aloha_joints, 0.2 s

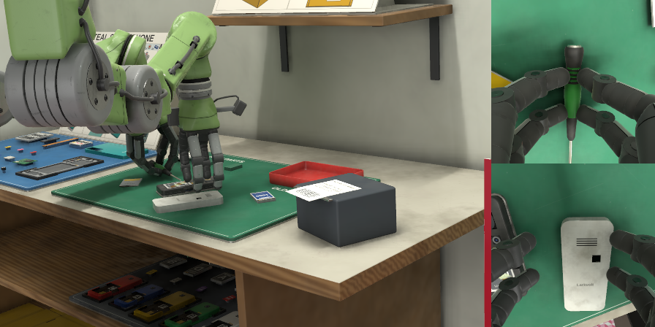R joints -28 0 62 44 129 137 -84, 493 22 870, -1 0 -100, -49 -87 1, 61, tips 18 -38 146, 18 39 146, -18 39 146, -18 -40 146. L joints 1 -21 76 47 142 102 -47, 563 230 854, 31 11 -95, 93 -25 27, 5, tips 18 10 146, 18 -11 146, -18 -11 146, -18 10 145. Torso joints 698. Base. Camera -464 -1050 1245, 69 69 -24, 69 -72 -7
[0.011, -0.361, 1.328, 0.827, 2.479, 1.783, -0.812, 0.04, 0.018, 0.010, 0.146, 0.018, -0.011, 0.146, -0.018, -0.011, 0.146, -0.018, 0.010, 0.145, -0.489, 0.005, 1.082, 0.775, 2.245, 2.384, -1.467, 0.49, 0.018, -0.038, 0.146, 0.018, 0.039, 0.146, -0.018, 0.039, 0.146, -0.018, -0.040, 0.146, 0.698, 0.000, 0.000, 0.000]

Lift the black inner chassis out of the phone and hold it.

[0.012, -0.359, 1.326, 0.825, 2.480, 1.783, -0.813, 0.00, 0.018, -0.004, 0.138, 0.018, 0.009, 0.136, -0.018, 0.008, 0.137, -0.018, -0.010, 0.135, -0.517, 0.245, 0.914, 0.659, 2.299, 2.306, -1.421, 0.49, 0.018, -0.039, 0.146, 0.018, 0.038, 0.146, -0.018, 0.039, 0.146, -0.018, -0.039, 0.146, 0.698, 0.000, 0.000, 0.000]
